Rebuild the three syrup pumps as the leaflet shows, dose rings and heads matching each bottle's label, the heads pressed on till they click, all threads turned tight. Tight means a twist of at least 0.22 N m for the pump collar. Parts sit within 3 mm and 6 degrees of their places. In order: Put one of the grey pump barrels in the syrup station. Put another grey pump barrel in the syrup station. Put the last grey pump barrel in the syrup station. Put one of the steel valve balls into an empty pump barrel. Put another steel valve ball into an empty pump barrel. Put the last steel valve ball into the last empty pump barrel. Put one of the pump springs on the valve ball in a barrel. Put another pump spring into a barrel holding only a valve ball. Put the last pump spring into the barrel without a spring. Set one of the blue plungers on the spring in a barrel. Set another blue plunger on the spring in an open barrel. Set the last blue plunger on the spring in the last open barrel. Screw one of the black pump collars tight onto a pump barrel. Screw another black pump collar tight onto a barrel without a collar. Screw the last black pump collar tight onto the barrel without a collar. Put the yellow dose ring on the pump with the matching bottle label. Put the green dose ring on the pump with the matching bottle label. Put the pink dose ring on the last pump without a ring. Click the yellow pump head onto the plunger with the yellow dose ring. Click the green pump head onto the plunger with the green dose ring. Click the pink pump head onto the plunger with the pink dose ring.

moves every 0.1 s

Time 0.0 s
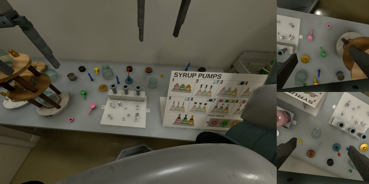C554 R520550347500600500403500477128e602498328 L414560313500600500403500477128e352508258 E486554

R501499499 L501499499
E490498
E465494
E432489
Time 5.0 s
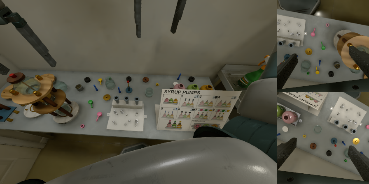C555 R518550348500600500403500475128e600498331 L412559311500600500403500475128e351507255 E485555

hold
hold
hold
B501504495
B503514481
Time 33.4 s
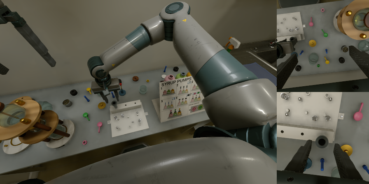C556 R461639325500600500402500480055e535542354 L413559311500600500403500475128e351507254 E485555

hold
R502499499
R503499499
R503499500
R503499500
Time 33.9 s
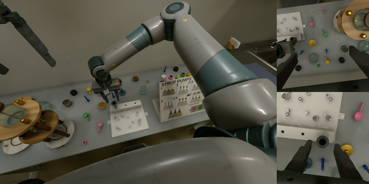C556 R461639325500600500402500480055e536542354 L413559311500600500403500475128e351507254 E485555

hold
hold
hold
R501507499
R502515499
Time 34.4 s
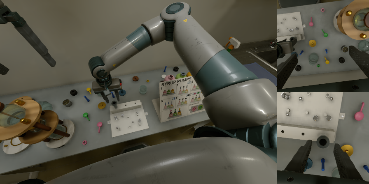C556 R461640326500600500402500480055e536542354 L413559311500600500403500475128e351507254 E485555

R502520498
R502518499
R501515499
R501511499
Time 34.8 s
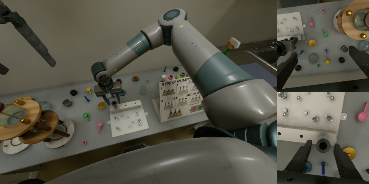C556 R462646325500600500402500480055e535547354 L413559311500600500403500475128e351507254 E485555

R501507499
hold
hold
hold
R501499499500500500476
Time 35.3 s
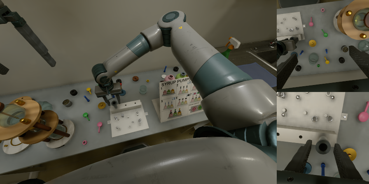C556 R461648325500600500402500480055e535548354 L413559311500600500403500475128e351507254 E485555

hold
hold
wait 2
R501499500500500500494
hold
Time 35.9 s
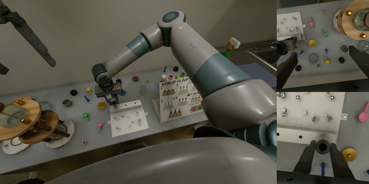C556 R461648325500600500402500480036e535548354 L413559311500600500403500475128e351507254 E485555

hold
hold
R501485499
R502470499
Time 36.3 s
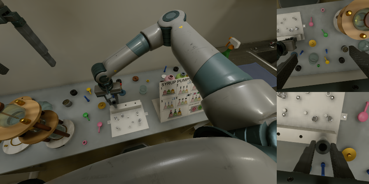C556 R461645325500600500402500480036e535548354 L413559311500600500403500475128e351507254 E485555

R501452499
R504443500e509461497
R517446507
R533455516
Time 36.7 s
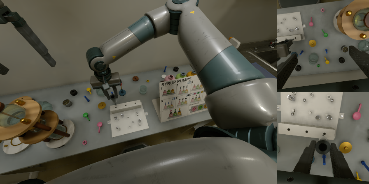C555 R464628327500600500402500480036e539536354 L413559311500600500403500475128e352507254 E485555

R547468524
R555478528
R558485530500500500500
R558488530e566495497
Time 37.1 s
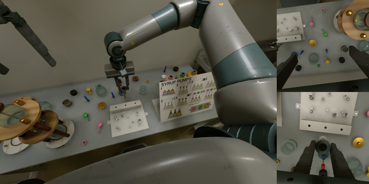C556 R482620336499600500402499480036e559531354 L412559311500600500403500475128e351507254 E485555

R558489530e564495493
R558489530e563496490
R559489530e562498487
R559489531
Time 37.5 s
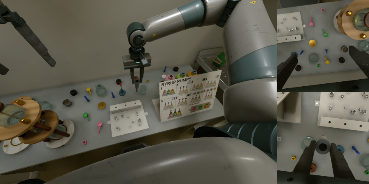C556 R501617347499600500402499480036e582529351 L412559311500600500403500475128e351507254 E485555

R559489530
R559489531
R559489531e551504479
R558489531e547503478
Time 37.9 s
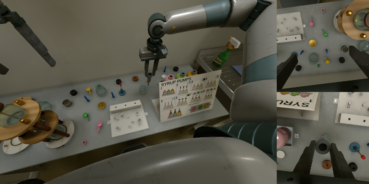C556 R521613358499600500402499480036e602531344 L412559311500600500403500475128e351507254 E485555

R558489530e544503477
R558490530e541506477
R558489530e539505476
R559489530e535507477
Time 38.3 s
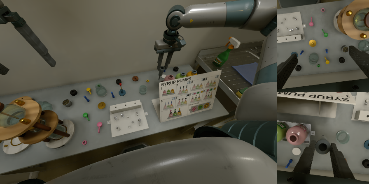C556 R538610367499600500402499480036e617532336 L412559311500600500403500475128e351507254 E485555

R558490530e530507479
R557493529e526508481
R551498527e520508485
R543505522e514506489
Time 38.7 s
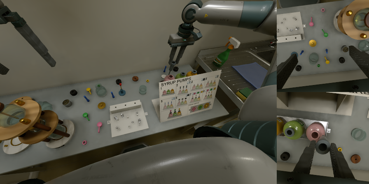C556 R559608378499600500402499480036e627535328 L412559311500600500403500475128e351507254 E485555

R528512515e508509495
R515517507e503508499
R505514502
hold
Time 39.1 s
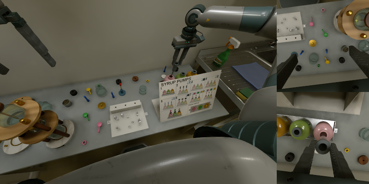C556 R565613381500600500402500480036e630537326 L412559311500600500403500475128e351507254 E485555

hold
hold
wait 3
R498499498
hold
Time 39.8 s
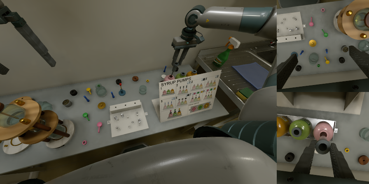C556 R565614381500600500402500480036e630537326 L412559311500600500403500475128e351507254 E485555

R498498498
hold
hold
hold
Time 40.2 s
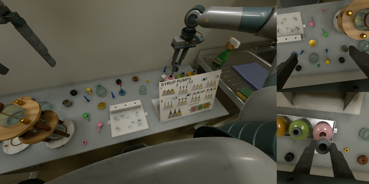C556 R565614381500600500402500480036e630537326 L412559311500600500403500475128e351507254 E485555

R500515499
R499530499
R500538499
R500534499
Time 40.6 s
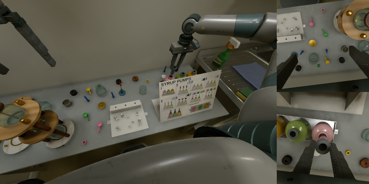C556 R564623381500600500402500480036e629541327 L412559311500600500403500475128e351507254 E485555

R500528499
R500523499
R500523499
R500524499e494507506
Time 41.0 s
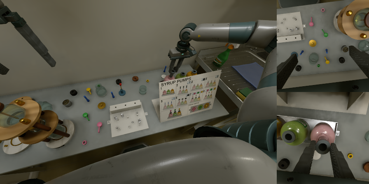C556 R564631381500600500402500480036e629544328 L412559311500600500403500475128e351507254 E485555

R500526499
R500525499
R500522498
R500517498
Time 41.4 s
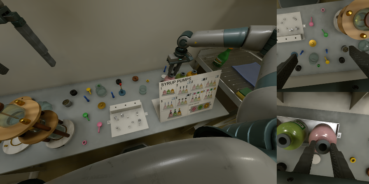C556 R564640381500600500402500480036e628547330 L412559311500600500403500475128e351507254 E485555

R500510499
hold
hold
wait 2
R500500499500500500516
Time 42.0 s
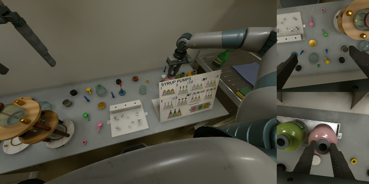C556 R564642381500600500402500480036e628548330 L412559311500600500403500475128e351507254 E485555

hold
hold
hold
R500490499
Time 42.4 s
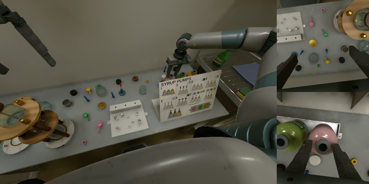C556 R564642381500600500402500480052e628548330 L412559311500600500403500475128e351507254 E485555

R500474499
R500458499
R500446499
R500440498e502476495
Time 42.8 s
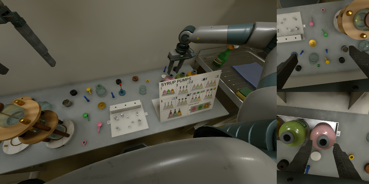C556 R565631381500600500402500480052e629544328 L412559311500600500403500475128e351507254 E485555

R499437498e500475496
R499437498e498474497
R499437499
R500439499
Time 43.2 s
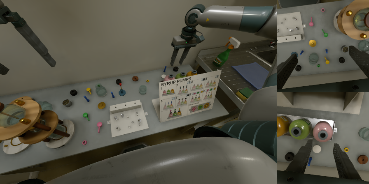C556 R564610381500600501402500480052e630536326 L412559311500600500403500475128e351507254 E485555

R500442499
R500455498
R500473498
hold
